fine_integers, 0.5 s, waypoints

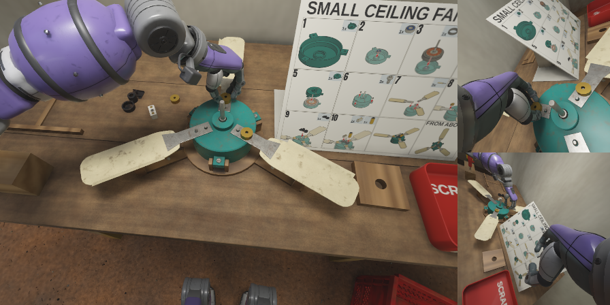R 364 -415 323, 0 -1 -100, 74 67 0, 16, tips 17 25 106, 17 69 108, 6 44 74, -10 40 66. L 509 49 94, 0 1 -100, -66 76 0, 18, tips 16 -32 124, 24 -64 125, 6 -65 125, -10 -40 64. Base. Head 6 61. Camera 159 6 470, 48 5 -88, 10 -100 0
36384,-41543,32323,12678,28683,-54,1579,1670,2532,10615,1728,6870,10795,632,4350,7405,-987,4047,6601,50904,4920,9411,-10972,29369,99,1786,1575,-3188,12401,2407,-6440,12521,587,-6507,12493,-992,-4018,6364,0,0,0,969,10704

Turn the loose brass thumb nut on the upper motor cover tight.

36412,-41560,32312,12682,28685,-56,1606,1664,2529,10608,1732,6861,10789,634,4309,7360,-985,4047,6611,51027,5002,9411,4518,31075,152,260,1687,-4889,11799,2215,-5344,12219,624,-5704,12189,-991,-4023,5881,-8,-25,-5,984,10695
